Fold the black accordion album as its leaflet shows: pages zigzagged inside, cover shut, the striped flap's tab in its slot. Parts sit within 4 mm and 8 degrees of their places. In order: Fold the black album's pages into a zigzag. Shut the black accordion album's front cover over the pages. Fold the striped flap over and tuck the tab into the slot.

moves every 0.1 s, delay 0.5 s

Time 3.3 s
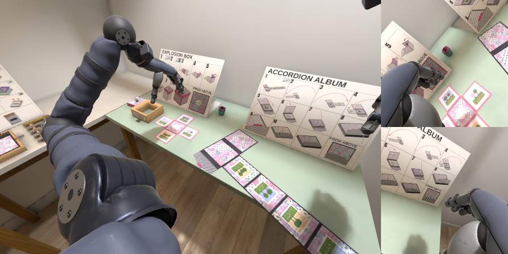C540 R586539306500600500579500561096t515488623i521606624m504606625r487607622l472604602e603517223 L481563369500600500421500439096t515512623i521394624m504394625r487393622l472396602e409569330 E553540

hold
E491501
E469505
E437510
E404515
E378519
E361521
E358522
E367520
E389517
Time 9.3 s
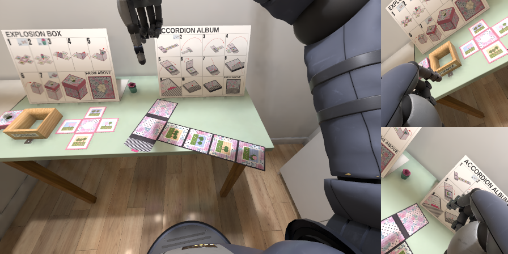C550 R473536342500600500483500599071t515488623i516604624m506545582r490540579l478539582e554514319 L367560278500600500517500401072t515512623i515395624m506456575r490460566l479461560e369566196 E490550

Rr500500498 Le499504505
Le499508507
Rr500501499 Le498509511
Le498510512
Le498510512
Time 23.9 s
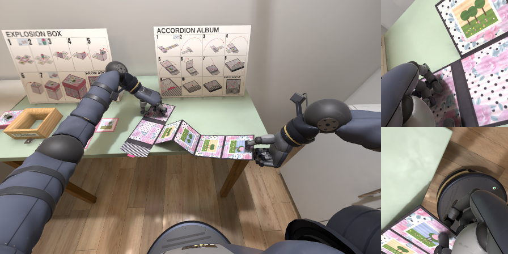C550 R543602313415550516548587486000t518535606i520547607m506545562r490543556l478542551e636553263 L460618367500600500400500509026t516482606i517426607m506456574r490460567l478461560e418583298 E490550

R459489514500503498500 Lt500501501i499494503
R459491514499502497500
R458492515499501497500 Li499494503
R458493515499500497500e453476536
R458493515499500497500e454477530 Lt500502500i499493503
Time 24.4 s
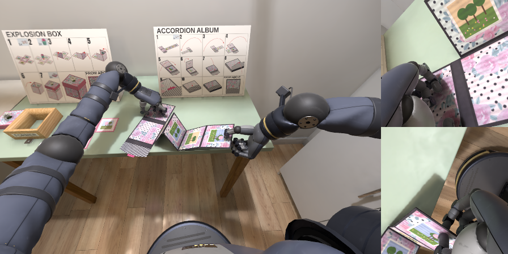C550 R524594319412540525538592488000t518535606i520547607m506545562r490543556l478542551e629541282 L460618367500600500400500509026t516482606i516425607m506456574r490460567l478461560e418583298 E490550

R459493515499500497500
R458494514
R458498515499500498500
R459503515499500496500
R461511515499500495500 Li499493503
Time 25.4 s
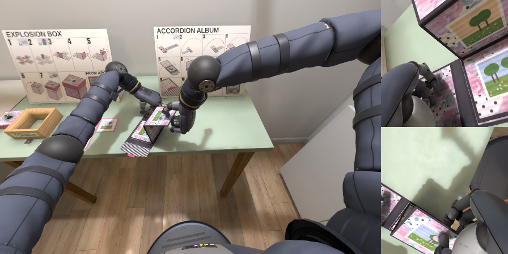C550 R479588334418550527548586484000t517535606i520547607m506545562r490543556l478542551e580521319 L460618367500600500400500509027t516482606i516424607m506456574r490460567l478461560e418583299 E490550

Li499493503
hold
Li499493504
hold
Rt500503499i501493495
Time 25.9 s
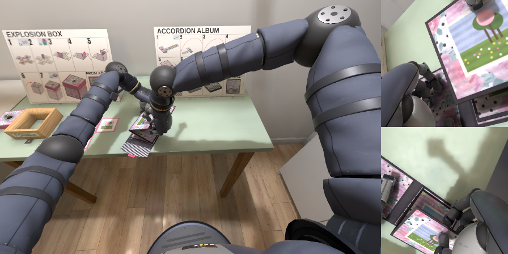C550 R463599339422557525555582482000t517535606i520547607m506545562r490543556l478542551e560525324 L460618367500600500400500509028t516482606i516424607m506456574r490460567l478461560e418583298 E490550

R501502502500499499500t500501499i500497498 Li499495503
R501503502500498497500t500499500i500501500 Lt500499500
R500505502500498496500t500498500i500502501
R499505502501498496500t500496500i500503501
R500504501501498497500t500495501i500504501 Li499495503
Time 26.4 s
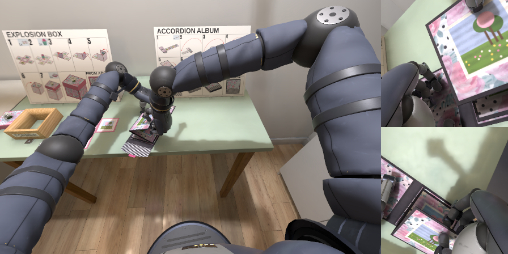C550 R463599339422557525555582482000t517535606i520547607m506545562r490543556l478542551e559525324 L460618367500600500400500509029t516484607i516423608m506456574r490460567l478461560e418583299 E490550

R500504501501498497500t500490501i499516500m500499505r500500503l500499501
R500504501500498497500t498484502i497523500m500499506r500500504l500498505 Li499496503
R499504501500498496500t497486504i497522499m500501507r500498504l500499504
R499504501501498496500t498489504m500500506r500498506l501499506
R500505501501498497500t499495503m500500505r500498505
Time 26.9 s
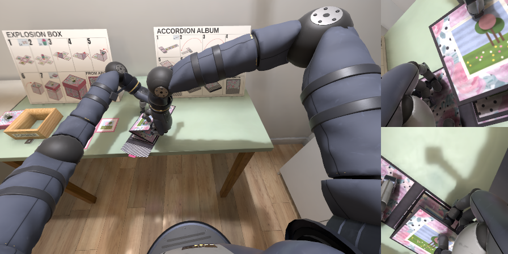C550 R463601339425561523560579485001t517531607i520550608m506545562r490543556l478542551e557525325 L460618367500600500400500509028t516483607i516423608m506456574r490460567l478461560e418583298 E490550

R500505502501498496500m500499504r500500503l501499504
R500505502501498495500r500500502l500500502 Li499496503
R500505501502496491500
R501507501503494486500
R501508500504493483500t499501500r500499501
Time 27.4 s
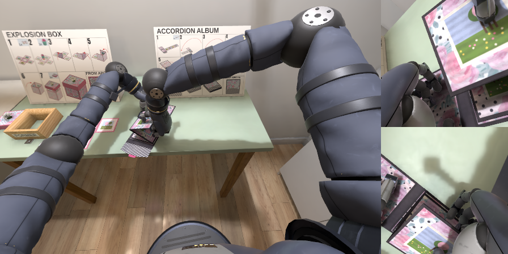C550 R463603339428566522565575488032t515513611i517575607m506544571r490541562l478540556e554525325 L460618367500600500400500509028t516483607i516423608m506456574r490460567l478461560e418583298 E490550

R501508501505493483500
R500506501506493484500
R500506501507493485500
R499506500509493486500t500502500e477508496
R499507499511492487500e482517500 L499506500
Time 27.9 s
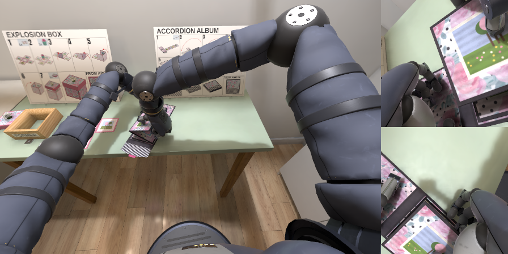C550 R464606339439577519578563497034t515510612i517576607m506544574r490541565l478539559e547525324 L460618367500600500400500509028t516483607i516423608m506456574r490460567l478461560e418583298 E490550

R499507499511492488500e484519501 L499498500
R498505499512492488500e484518500 L500490500500499502500
R498505497513493488500e481518498 L502489504500493502500i499498501
R498505494513495489500t500500499e479517496 L502492509500487501500i500503498
R499506492514499489500e478520495 L503495512499483501500i501504497
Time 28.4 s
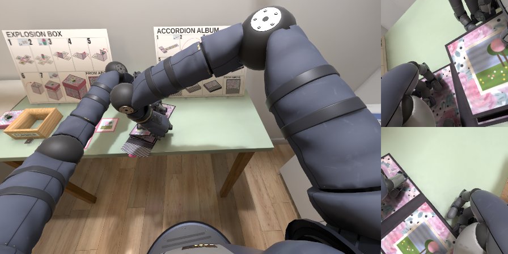C550 R465609340460588524591538515033t514512612i517576607m506544574r490540566l478539559e533524321 L460617367500600500400500509028t516483607i516423608m506456574r490460567l478461560e418582299 E490550

R499507491515502490500e479526495 L503497512499481502500
R500508493510502494500e486524497 L504498512500481502500
R500508497505501498500t500499500e496517500 L504498513500481502500
R501508501e499513501 L505498513500481502500
R501509501e502512502 L506498513500482502500
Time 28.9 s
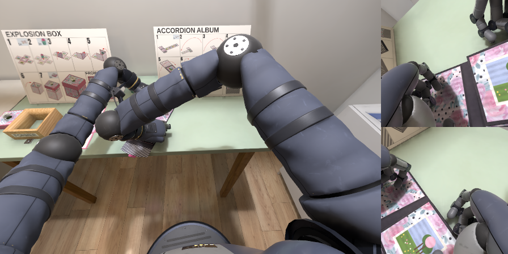C550 R465612338476588540594511532032t514513612i517576607m506544574r490540566l478539559e523534320 L461614369498600499400498496029t516483607i515421609m506456574r490460567l478461560e417582298 E490550

R501509502 L505499513500482502500
L505499515500481501500
Rt496500501 L505499515499481501500
L505499514499482502500
Rt495500501 L504500509500489501500
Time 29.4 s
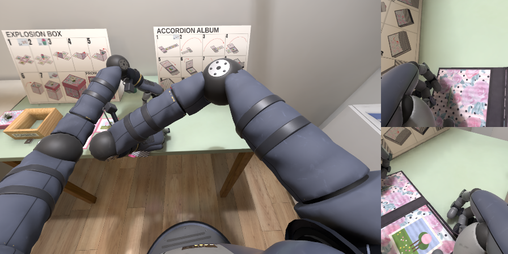C550 R465615337483584552595500531032t516512610i517576607m506544574r490540566l478539559e517544319 L463612376495600497408494461028t516483607i516423608m506456574r490460567l478461560e418581299 E490550

Rt494500501
L500501501
Rt494500501 L500501501500500500500
L500501501
hold
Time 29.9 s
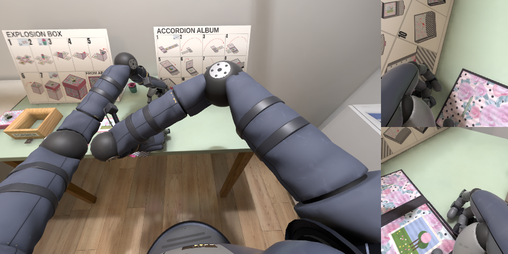C550 R465615336482583552595501531032t517513609i517576607m506544574r490540566l478539559e518546320 L465611383494600494426491433028t516483607i516423608m506456574r490460567l478461560e421580301 E490550

hold
hold
L499502502
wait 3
L501507501
L501514501
Rt494501501 L500515501
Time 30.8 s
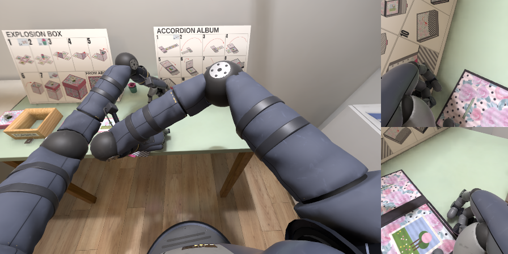C550 R465615337482583552595501531032t516513609i517576607m506544574r490540566l478539559e518546320 L465612383494600494427492432028t516483607i516423608m506456574r490460567l478461560e421580301 E490550

L500511501
L500509500
L499507499
L498504498
L498504495
R502507501499500498500 L497504494
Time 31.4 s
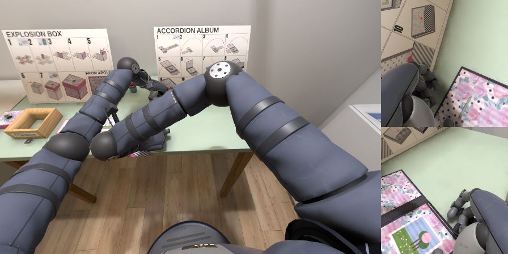C550 R465615337482583552595501531032t516513609i517576607m506544574r490540566l478539559e518546320 L466616383494600494427492432028t516483607i516423608m506456574r490460567l478461560e422582300 E490550

L497503495e493501497
Rt494500502 L498501497i500501501e495498499
L499498499499500501500i500503501
L501494500
R501507502 L502490500i501505500
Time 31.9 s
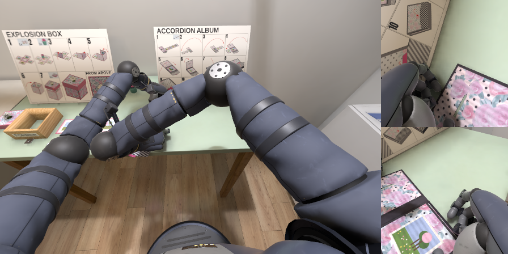C549 R465615337482583552595501531031t516513609i517576607m506544574r490540566l478539559e518546320 L465618382494600495427492432028t516483607i516423607m506456574r490460567l478461560e421584299 E490550

L501487499i501505499
L500485498
L499483496499499500500i501505498
L499482494499498500500
L498481491500497500500i501505498
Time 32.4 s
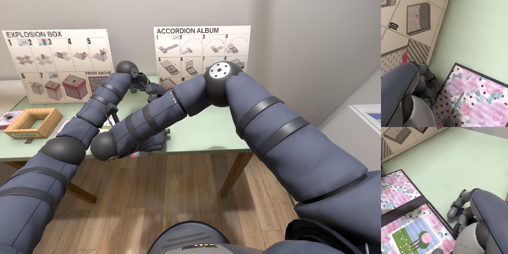C550 R465616336482583552595501531032t516513609i517576607m506544574r490540566l478539559e518546320 L465616381494600494427491432029t516483607i516421609m506456574r490460567l478461560e419584298 E490550

L497481488500496500500
L496480485499495500500
L495481482499494500500
L494483479500493500500
L493485477501493499500
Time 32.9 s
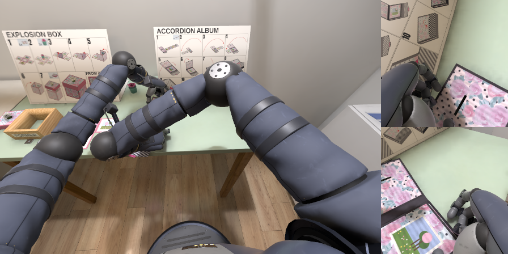C550 R465616337482583552595501531032t516513609i517576607m506544574r490540566l478539559e518546320 L465608379494600494429491431028t516483607i516423608m506456574r490460567l478461560e417581299 E490550

L492488475503493497500
L492491473505493495500i500501501
L491495472506493495500i500500501
L492498473506494495500i500499501
L495500483504497497500i499498501
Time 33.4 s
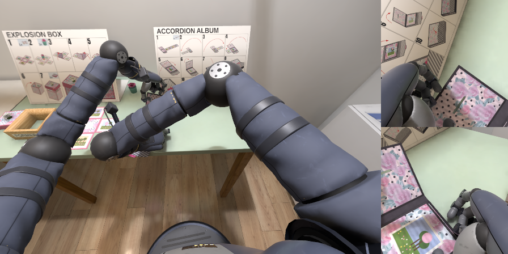C550 R465616337482583552595501531032t516513609i517576607m506544574r490540566l478539559e518546320 L463597371495600495436493423027t516483607i517426606m506456574r490460567l478461560e411581296 E490550

L498501495501499499500
Li499498501
hold
Li500499500
hold
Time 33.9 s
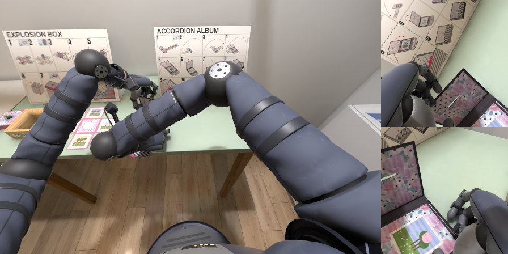C549 R465616337482583552595501531031t516513609i517576607m506544574r490540566l478539559e518546320 L460592357503600505446506416026t516483607i517427607m506456574r490460567l478461560e399588286 E490550

L500502501501500499500t501494500i500501500
L499503501504500497500i500501500
L499505500507500495500
L500507501508500495500
L500507502508500495500
L501507502507500495500
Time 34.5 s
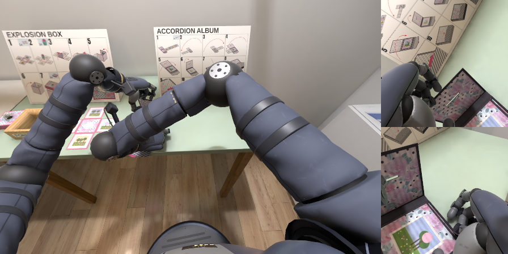C549 R465616337482583552595501531031t516513609i517576607m506544574r490540566l478539559e518546320 L459592355504600506447507415028t516483607i516424608m506456574r490460567l478461560e398589284 E490550

L501506501507500495500t500501499i501504499r500500499l500500499
L500504501507500496500t500495498i502510497m500500497r500500497l501500497
L500503501506500497500t501489496i503515495
L501502502503500498500t501486495i502515494m500500497r500500497
L502501503501500498500t501488496i501511496m500500497r500500497l501500498
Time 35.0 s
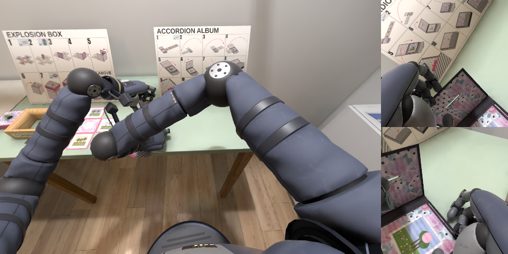C550 R465616337482583552595501531031t516513609i517576607m506544574r490540566l478539559e518546320 L460594355511598518448521417021t517477607i516424608m506456574r490460567l478461560e396594278 E490550

L502499504501500499500t501492498i501507499m500500497r500500497l501500498
L502499503t501494499i501505500m500500497r500500497l500500498
L504498504t501495499i501506500m500500497r500500497l500500498
L504498504t501493498i501507498m500500497l500500498
L503499502t501492497i501509497m500500497r500499497l500499498
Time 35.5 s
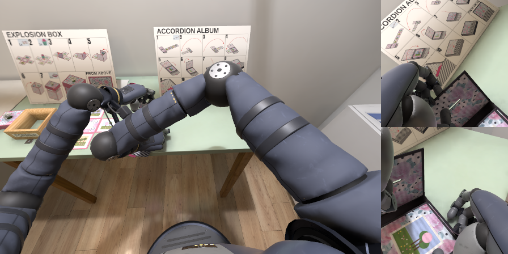C549 R465616337482583552595501531031t516513609i517576607m506544574r490540566l478539559e518546320 L460596356517594528450533420005t518467603i519438603m506456571r490460564l479461557e395599272 E490550

Rt495499502 L501500501t501490496i502510496m500500497l500499498
Lt501489495i502511495m500499498
Rt495498502 Lt501488494i502511494m500499498r499499499l500499499
Lt501487493i502512493m500499499l500499499
R501507501 Lr500499499
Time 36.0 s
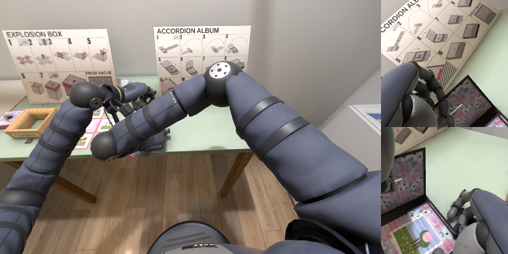C550 R465616337482583552595501531031t516514609i517576607m506544574r490540566l478539559e518546320 L462594357518594529450534420000t518460603i520445604m506456566r490460559l479461554e396599273 E490550

Li502513492r500499499
Rt494497502
hold
L499499499
L498497495
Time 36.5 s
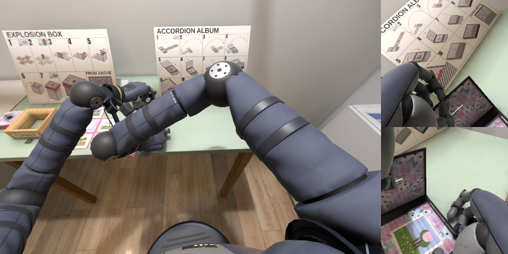C550 R465616337482583552595501531031t516514609i517576607m506544574r490540566l478539559e518546320 L462594357518594529451534420000t519459605i520445606m506455563r490459557l478459552e396599274 E490550

L497496491
L496496488
L495498485501500499500t501486491i503513491r500499499
L494499484503500498500e487502483
Rt494497501 L494501484503501498500
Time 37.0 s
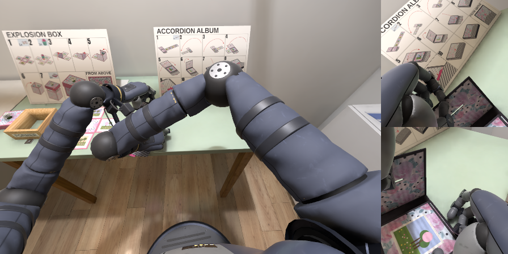C550 R465616337482583552595501531031t516514609i517576607m506544574r490540566l478539559e518546320 L462594357518594529451534420000t518459605i519446607m506455563r490458556l478459551e396599274 E490550

L495503485503501498500
L497503490502501498500
Rt494496502 L499502495
L500500499
hold
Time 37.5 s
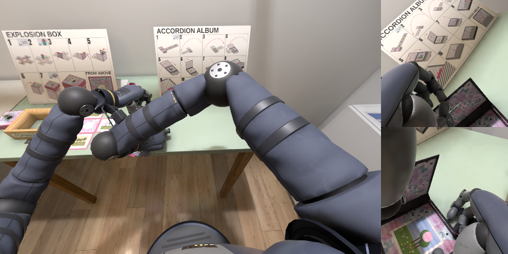C550 R465615337482583552595501531031t516514609i517576607m506544574r490540566l478539559e518546320 L460592350519593531451537421000t518459605i519446607m506455563r490457556l478459551e391599268 E490550

L500500500500500501500
L500500501t501489494i502511493
L500500505495500503500t500496498i501504498
Rt494497501 L500499510490500506500t500501500i500499500
L502498514488502508500t500502500i499498500
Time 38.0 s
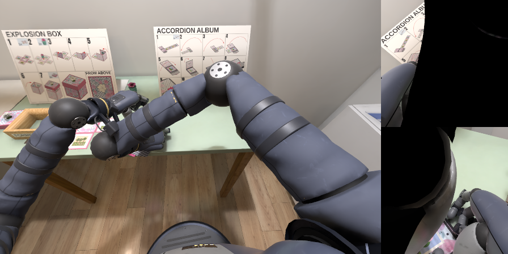C550 R465615337482583552595501531031t516514609i517576607m506544574r490540566l478539559e518546320 L458593345522591534452541422000t518459605i519446607m506455563r490457556l478459551e388601262 E490550

L502497517488504508500t499504499i499497499
L502497517488507508500t499505500i499496499
Rt493498501 L500497515488509509500t499512500i498488500m500501505r500500503l500501502
L497498511489510509500t499518502i498482501m500502507r500501503l500502505
L495498507490511509500t498515502i498484501m500501509r500502507l500501504
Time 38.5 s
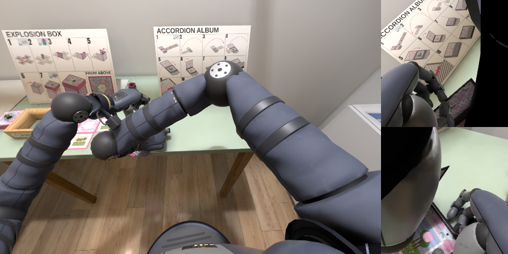C550 R465615337482583552595501531031t516513609i517576607m506544574r490540566l478539559e518546320 L459593347518594528450533420000t518460606i519445607m506455563r490457556l478459551e390598267 E490550

L493498506490511509500t498510501m500500506r500501503
L490498506490511510500t498504499m500499504l501500502
L488498505491513510500r500500502
Rt493497501 L487498504492513510500t501501499l500500502
L488499503493511508500m500500501l500500502
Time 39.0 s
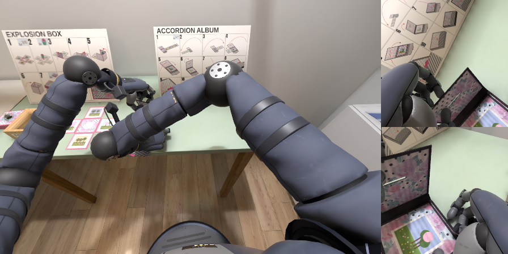C550 R465615337482583552595501531032t516513608i517576607m506544574r490540566l478539559e518546320 L458592354504600505437507423013t517472606i517433607m506457567r490458558l478460553e395587283 E490550

L490500502495509506500r500500502
L491500502497508505500r500500502
Rt493496500 L491500502498509505500l500500501
L488503502498512504500r500500502
L486506503499516503500r500501501
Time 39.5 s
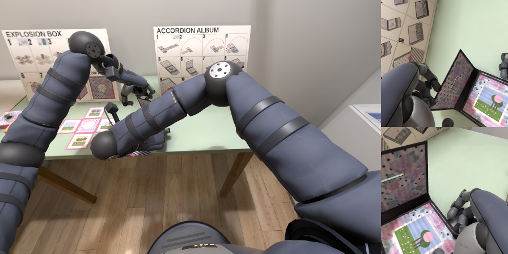C550 R465615337482583552595501531031t516513608i517576607m506544574r490540566l478539559e518546320 L452590355485598489422482440027t515482606i516424607m506456573r490459563l479460557e400576292 E490550

L486514504499518501500l501501501
Rt493496500 L489522504499518500500
Rt493495500 L493527504500518500500
L497527504500519500500
Rt492494500 L498519500500519500500
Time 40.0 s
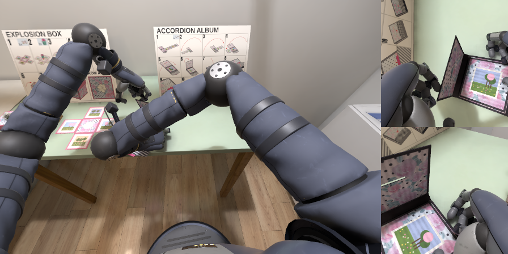C550 R465615337482583552595501531032t516513608i517576607m506544574r490540566l478539559e518546320 L446590356473596487414470457027t517482606i516424607m506456574r490459565l478460559e402572294 E490550

L497511496500518500500
L496507492500514500500
Rt492494499 L497507490500510500500
Rt492493499 L497507490500505500500
L497508491
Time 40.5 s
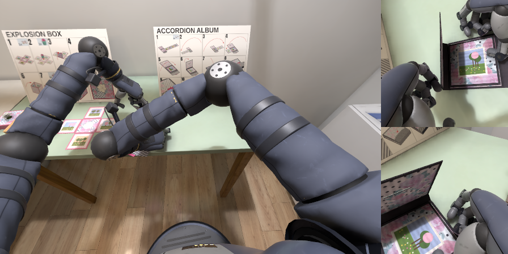C550 R465615337482583552595501531032t516512609i517576607m506544574r490540566l478539559e518546320 L441601358469595496405469489027t517482606i516424607m506456574r490460566l479461560e403574294 E490550

L498505494
hold
hold
hold
R499503498499503498500t494494499e497508499 L502502504500504500500
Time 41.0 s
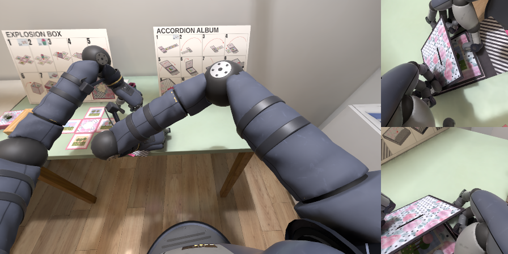C550 R465615337482583552595501531033t515512609i517576607m506544574r490540566l478539559e518546320 L440606354469595504406469511027t517482606i516424607m506456574r490460566l479461560e401577292 E490550

R501498497499506498500 L505502506500507500500
R501494498e499506500 L504502504500505500500
R501490497500502499500t498497500e502503501 L502501499500502500500
R501491491t504503502e502505501 L500502496
R499494483t506506503 L499504496
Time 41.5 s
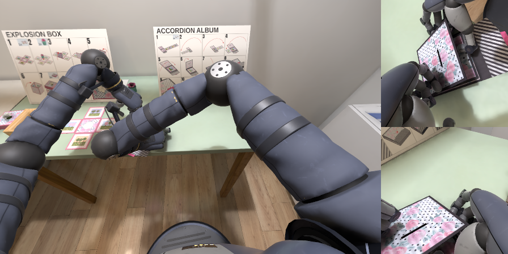C550 R465615337483583552595501530034t514511609i517576607m506544574r490540566l478539559e519546320 L440607352469595504406469512027t517482606i516424607m506456574r490460566l479461560e399578291 E490550

R495497476499498499500t505506502 L498506496
R491498472498495499500t503506498e487494493 L498508496
R488499473497491499500t502506496e487496493 L498508496
R486499478496486499500t501506496e494502497 L499507497
R485499484495483498500e498507499 L500508498
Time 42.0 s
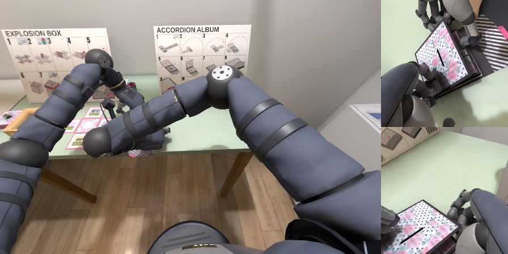C550 R466611334487584552597500525038t511507610i517576607m506544574r490540566l478539559e519548320 L441607353470595506407469517027t517482606i516424607m506456574r490460566l479461560e401578292 E490550

R485500489494482497500e501510501 L500509499
R486501494494481496500e503511503 L500508499
R488500498495483497500e504506503 L499508500i499498501
R493501499497489498500e502501502 Li499498502
Re501499500
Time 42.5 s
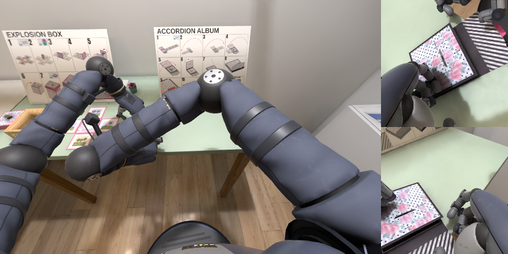C550 R460611320480587545591500541028t516517607i517576607m506544574r490540566l478539559e515549317 L441612351470595506407469517027t517482606i516424607m506456574r490460566l479461560e400580290 E490550

Li499496503
hold
R500500501499499500500t501504500i500496501 Li499495503
R498501502499493498500t502512500i501488501e505505502
R496502502498487496500i501488500e506509503
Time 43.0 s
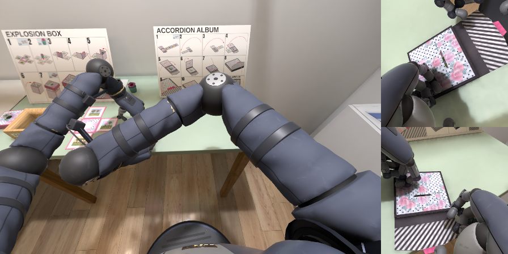C550 R454610317475591532577499564027t516518607i517576607m506544574r490540566l478539559e515552318 L441613351471596506406470517026t517482606i517426606m506456574r490460566l479461560e399581289 E490550

R496502502497485495500i501489500e508509504 Li499494503
R495501502498484495500t500504500e509509504 Li499494504
R495502502498483495500t500504500e509505504 Li498493504
R495503502498483495500t499495499i500497499e509504504
R495503501498484495500t500499498i501495497m500500498r500500498l501500498e507505503 L499508500
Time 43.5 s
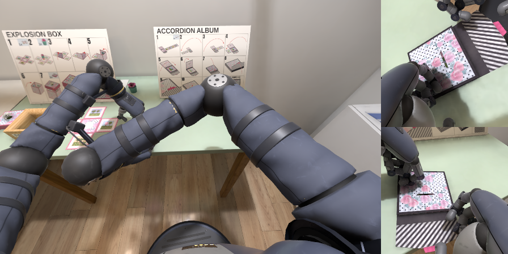C550 R453611317474592529572499569017t517524607i517569608m506544574r490540566l478539559e516552319 L441613351471596506406471517026t517482606i517426606m506456574r490460566l479461560e399581289 E490550

R495502501497484496500t500501500i500500499m500500501r500500501l501500500e507502503 Li498492503
R495502502497484496500t500503499i500498499m499500500r500500499e510504504 Li498492504
R495502502497484495500t500501501i499502502m500500502r500500501l500500501e509508503
R494502501497484495500t500501500i500500501e508504503 Li498491504
R494502501498483496500t501504499i501498499m500500498r500500499l500500499e507498503
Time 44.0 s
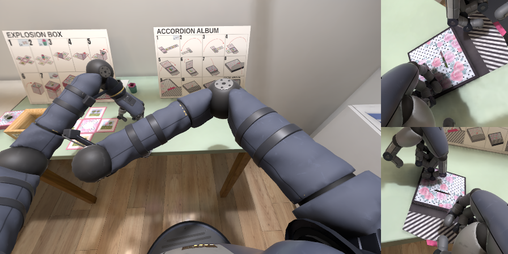C549 R451612317476596517548496588008t517529606i518560608m506544574r490540566l478539559e520556321 L441613351471596506406471517027t517482606i516426607m506456574r490460566l479461560e399581289 E490550

R495502501498483496500t500502500i500501500m500501500r500500501l500500501e508501503
R495502501498485495500m500500501e507508502
R497502501498491497500m500500501r500500501l500500501e505508501 Li498490503
hold
hold
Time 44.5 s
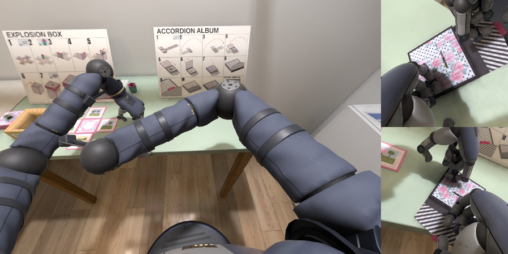C550 R448613317482598506519498598005t517531606i518560608m506543574r490540566l479539559e525559323 L441613351471596506406471517027t517482606i516425607m506456574r490460566l479461560e399581289 E490550

hold
hold
Li498490504
R499503499504499500500
R499506495510497500500e493504497 Li498489504
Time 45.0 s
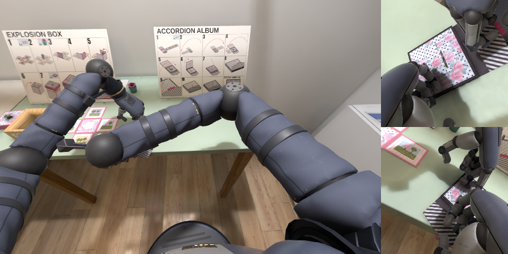C550 R447613317486599500501500600004t517533606i518561608m506544574r490540566l479539560e528561323 L441613351471596506406471517027t517482606i516425607m506456574r490460566l479461560e399581289 E490550

R499509494515498500500e488510494
R499509497517500500500e485517491
R499507500517502501500e487519491
R500505500516502501500e490518492
R501503501511502501500e495516494
R501502504505501500500e500512497
R501502506500500500500e506507501 Li498489503
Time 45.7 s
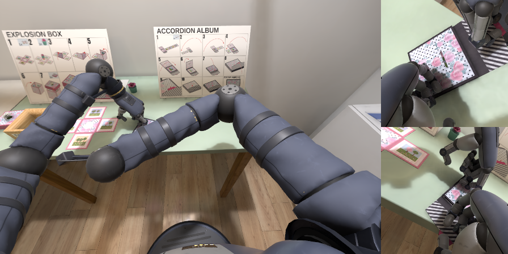C550 R447615316486598513499487599004t517533606i518561608m506544574r490540566l479539560e525562322 L441613351471596506406471517027t517482606i516424607m506456574r490460566l479461560e399581289 E490550

R501501505496499500500
R501501504491499499500
R501501504487498499500
R501501505484498500500
R501502505484498500500e514497506
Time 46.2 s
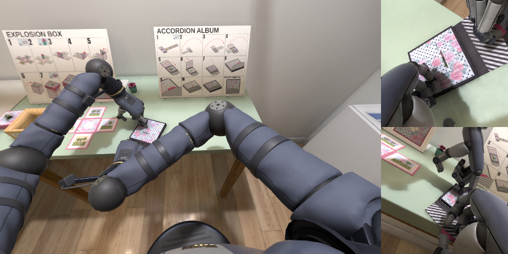C549 R447617316486592536501464593004t517533606i518561608m506544574r490540566l479539560e521571319 L441613351472596506406471517027t517482606i516424608m506456574r490460566l479461560e399581289 E490550

R501502505485498499500
R500502504486498499500
R500502503487498500500
R500502503488498500500t499502499
R500502503489499499500
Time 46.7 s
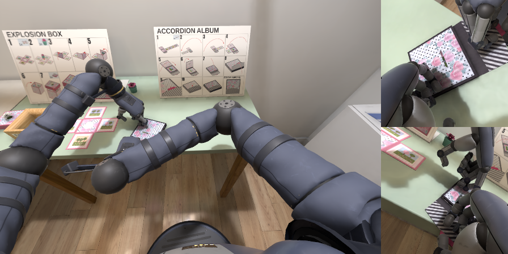C549 R447618317486597518499481598004t518533607i518561608m506544574r490540566l479539560e526572321 L441613351472596506406471517028t517482606i516424608m506456574r490460566l479461560e399581289 E490550

R500501502489499499500t499502498e505498502
R501500503492499500500t499503498i499502502
R501501504496499500500e503492503
R501502505e502490503
R502502506502501500500i499503502
